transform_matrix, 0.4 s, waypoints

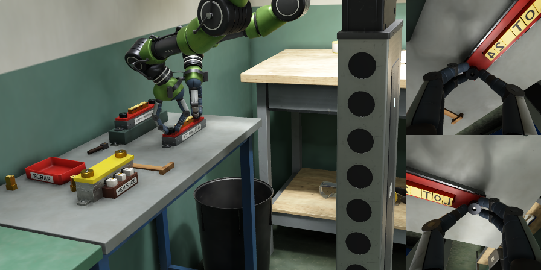R 450 -125 52, 0 -1 -100, 41 -91 1, 17, tips 0 -18 144, 12 16 146, -12 16 145. L 449 48 51, 1 0 -100, -82 -57 -1, 17, tips 0 17 144, 12 -16 146, -12 -17 146. Base. Camera -350 1433 519, 43 -85 -30, -90 -43 -6
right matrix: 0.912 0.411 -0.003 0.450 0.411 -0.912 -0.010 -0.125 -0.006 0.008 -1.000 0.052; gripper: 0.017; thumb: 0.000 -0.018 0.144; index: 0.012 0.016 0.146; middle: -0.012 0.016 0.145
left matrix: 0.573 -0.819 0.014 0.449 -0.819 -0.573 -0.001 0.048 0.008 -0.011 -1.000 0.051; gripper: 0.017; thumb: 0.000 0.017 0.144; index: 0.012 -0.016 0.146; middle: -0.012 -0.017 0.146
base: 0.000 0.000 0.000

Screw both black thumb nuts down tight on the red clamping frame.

right matrix: 0.837 -0.547 -0.003 0.451 -0.547 -0.837 -0.005 -0.124 0.001 0.006 -1.000 0.052; gripper: 0.002; thumb: 0.000 -0.006 0.140; index: 0.012 0.008 0.143; middle: -0.012 0.008 0.143
left matrix: -0.331 -0.944 0.005 0.448 -0.944 0.331 -0.001 0.049 -0.001 -0.005 -1.000 0.051; gripper: 0.002; thumb: 0.000 0.004 0.139; index: 0.012 -0.008 0.143; middle: -0.012 -0.006 0.142
